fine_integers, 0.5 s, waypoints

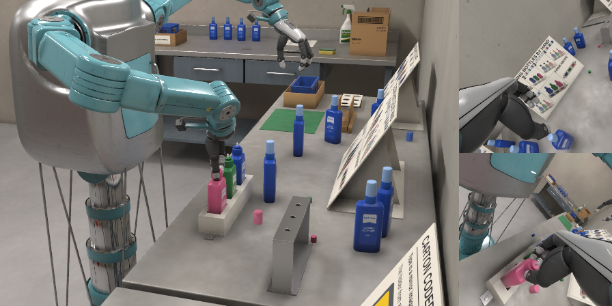R 371 -127 148, 0 -2 -100, -26 97 -2, 20, tips 14 29 124, 21 64 125, 4 63 126. L 454 382 308, 0 0 -100, -97 26 0, 48, tips 15 -15 124, 21 -78 125, 4 -78 125. Base. Camera 761 -1314 649, -27 90 -34, 96 29 -1
37097,-12728,14813,-4122,31129,-272,2029,1435,2853,12431,2110,6421,12530,403,6344,12555,45407,38174,30828,19139,-24883,68,4804,1494,-1518,12427,2107,-7810,12544,428,-7834,12503,0,0,0

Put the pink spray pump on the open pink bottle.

36975,-12723,14631,7052,30606,-145,616,1531,3478,12257,2046,6054,12433,420,6086,12482,45443,38198,30826,19146,-24884,49,4804,1494,-1518,12427,2107,-7810,12544,428,-7834,12502,0,-2,0
